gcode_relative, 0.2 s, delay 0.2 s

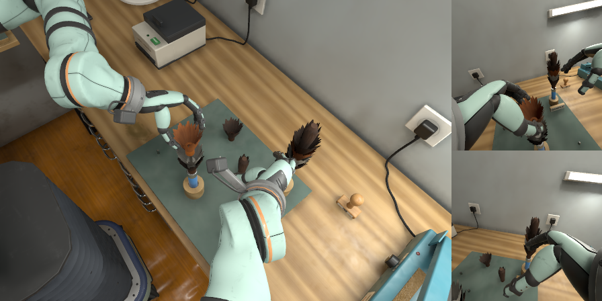R 539 -240 282, 8 61 -79, 99 -14 0, 80, tips 12 -7 104, 18 86 105, 3 85 105. L 472 -117 285, 13 -53 -84, -97 -25 1, 47, tips 13 -9 104, 18 -70 105, 3 -68 105. Base. Camera 336 -392 764, 32 38 -87, 82 -57 5

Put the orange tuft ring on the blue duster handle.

T1 G91 G1 X0.0 Y0.0 Z0.0 A0.0 B0.0 C0.0 S79.5
T2 G91 G1 X-0.3 Y0.0 Z-9.2 A0.0 B0.0 C0.0 S32.0
